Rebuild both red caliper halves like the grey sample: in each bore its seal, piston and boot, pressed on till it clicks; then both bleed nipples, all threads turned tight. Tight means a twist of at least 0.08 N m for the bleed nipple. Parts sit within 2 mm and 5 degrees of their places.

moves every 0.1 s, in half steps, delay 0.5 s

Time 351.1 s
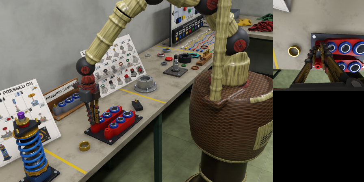C529 R441679509499600501550500586013e519537518

R502496499500606500500
R503496501498608501500
R503496501498606501500
R503496501500606500500
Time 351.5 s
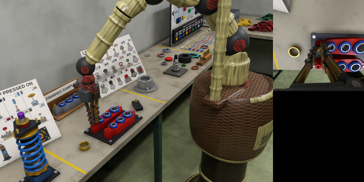C529 R441679509498600500562501579012e519536519

R504496500500608500500
R504496500498608501500
R504496500498606501500
R504496500500606500500
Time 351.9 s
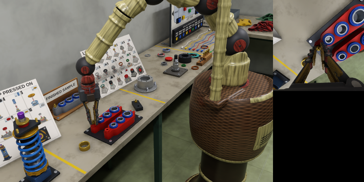C529 R441679509498600500599502511012e518537518

R504496500499608498500
R504496500498608501500
R504496500498606501500
R506496499498606501500
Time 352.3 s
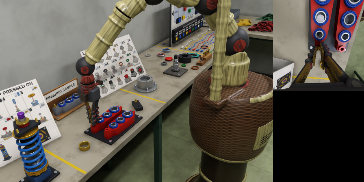C529 R441679509498600500577501436012e519537518

R504496500497606499500
R504494500497606499500
R506494499498608501500
R505494497500608500500
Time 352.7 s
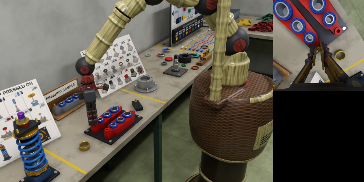C529 R441679509498600501507501400012e519537518

R505494497497606499500
R505494497498606501500
R503494498498608501500
R503494498498608501500
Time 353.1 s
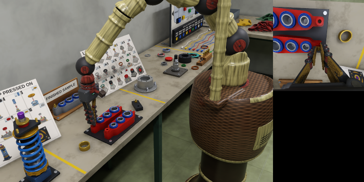C529 R441679509499600500433499426012e519537519

R503494498498606501500
R503494498498606501500
R503494498498608501500
R503494498498584501500
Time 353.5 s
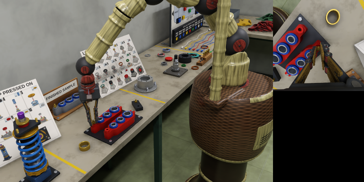C529 R441679509499600501400499497012e519537519

R503494498500540500500
hold
R502494499
Re486500499
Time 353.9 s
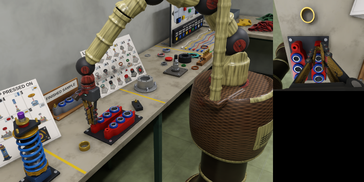C529 R441679509499600500428499570012e519537519

hold
hold
hold
R502494499498500501510
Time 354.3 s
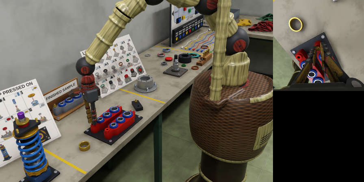C529 R441679509499600501451499587012e519537519

hold
hold
hold
hold
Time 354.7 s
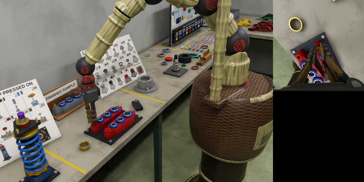C529 R441679509499600501450499587012e518536518

hold
R504498500500476500500
R503496501502432499500
R503496501503402501500
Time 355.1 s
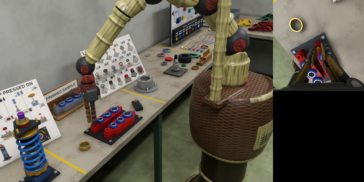C529 R441679509499600500451499587023e518536519

R502496499501394502500
R504496500500392500500
R503496501500392500500
R503496501500392500500
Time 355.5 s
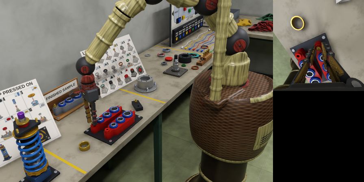C529 R441679509499600500432499573022e518536519

R502496499502392499500
R502496499502392499500
R502496499500392500500
R503496501500394500500
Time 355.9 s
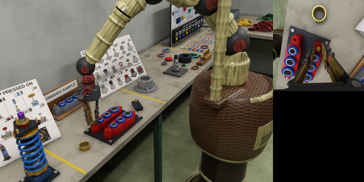C529 R441679509498600500400498501023e518536519

R503496501500394500500
R503496498500392500500
R502496499500392500500
R503496501501392502500
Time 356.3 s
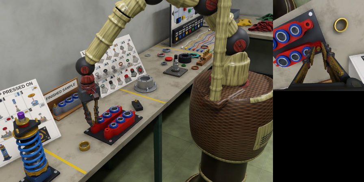C529 R441679509499600500431499428022e518536518

R503496501501392502500
R503496498502392499500
R503494498502392499500
R503496501500392500500
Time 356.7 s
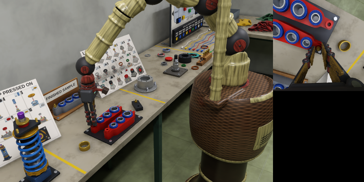C529 R441679509499600500504500400023e518537519

R503496501500392500500
R504496500501392502500
R504496500501392502500
R504496500500394500500
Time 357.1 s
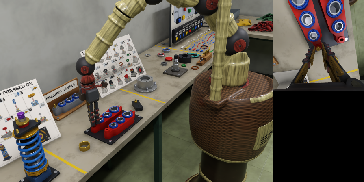C529 R441679509499600500575501434022e518537518

R503496501500394500500
R501496502500392500500
R502496499503392501500
R502496499501416502500
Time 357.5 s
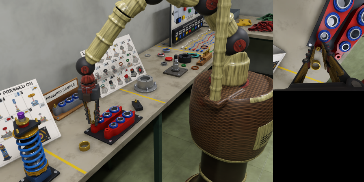C529 R441679509499600500599501510022e518536518

R504496500500460500500
R503496501500490500500
R503496501
R503496501500500500485
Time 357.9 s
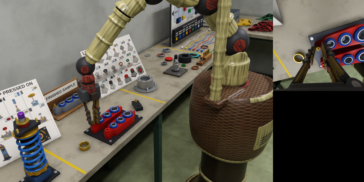C529 R441679509499600500562500579023e518536518

hold
hold
hold
hold
hold
